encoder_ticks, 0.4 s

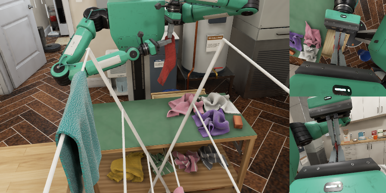R joints 59 26 -84 130 -132 0 -165, 309 154 1130, -17 96 21, 98 17 0, 4. L joints 108 51 -73 143 -60 91 15, 309 157 1158, 2 -14 -99, -99 -16 0, 3. Torso joints 650. Base. Camera 1498 -81 1531, -85 7 -53, 10 99 -4
2718,2347,1098,3533,551,2043,171,4,3280,2629,1217,3672,1364,3081,2216,3,650,0,0,2048

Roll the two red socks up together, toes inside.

2720,2347,1096,3533,551,2041,171,0,3280,2629,1217,3672,1363,3082,2215,3,650,0,0,2048
